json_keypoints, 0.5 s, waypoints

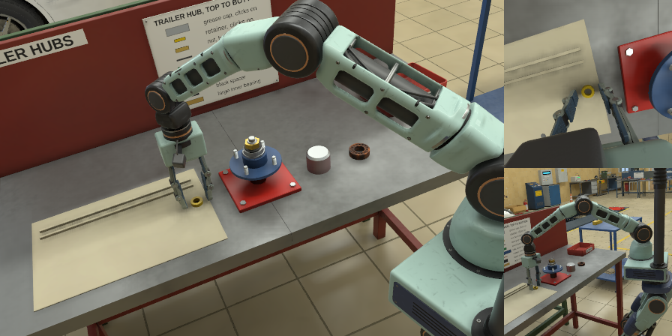R 605 255 879, 0 0 -100, -26 -97 0, 50. Base. Camera -215 567 1619, 68 -39 -62, -59 -80 -13
{"arm": {"points": [605.0, 254.8, 998.9, 614.1, 289.4, 879.1, 596.0, 221.5, 878.8]}, "base": [0.0, 0.0, 0.000]}

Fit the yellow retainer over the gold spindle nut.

{"arm": {"points": [604.7, 254.7, 997.9, 608.8, 270.0, 878.0, 601.0, 240.8, 877.9]}, "base": [0.1, 0.0, 0.000]}
